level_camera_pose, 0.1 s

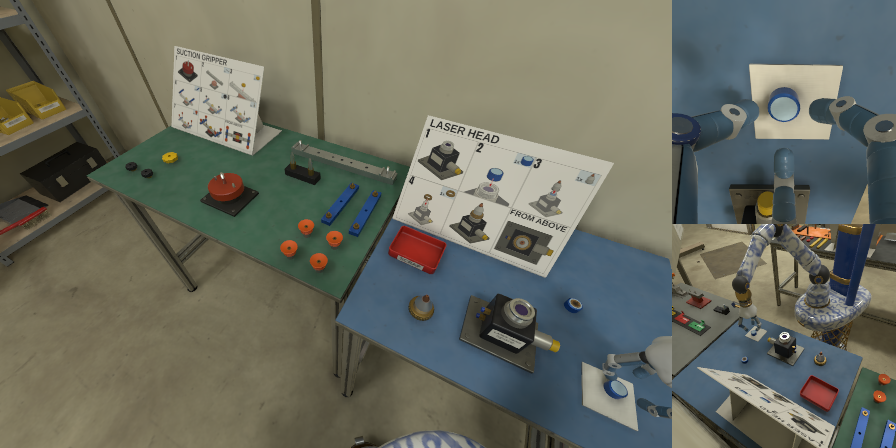R 549 608 144, 0 100 0, -84 0 -54, 45, tips 0 -31 147, 27 15 147, -26 15 147. Base. Camera 668, 0 75 66, 100 0 0
R637652286500600500416500446045t500500500i500500500m500500500 B500500500

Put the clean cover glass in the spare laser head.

R638658286499600500416500446045
